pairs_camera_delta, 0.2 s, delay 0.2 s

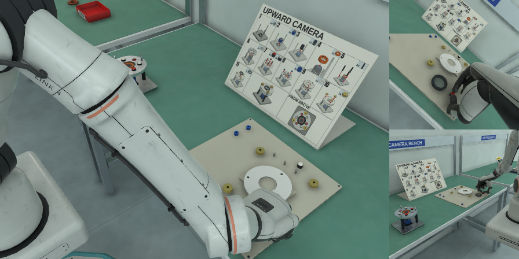R 138 243 788, 6 69 72, 68 -56 47, 0, tips 24 50 155, 26 80 157, 9 62 99, -14 58 88, -30 56 80. Camera 720, 0 -73 -68

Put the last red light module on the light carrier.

position x=-1 y=-10 z=-7 rotation rx=-0.2 ry=-0.2 rz=+0.2 thumb thumb_x=+1 thumb_y=+3 thumb_z=-1 index index_x=+0 index_y=-2 index_z=-1 middle middle_x=+0 middle_y=+0 middle_z=-1 ring ring_x=+0 ring_y=+1 ring_z=-1 little little_x=+0 little_y=+0 little_z=-1
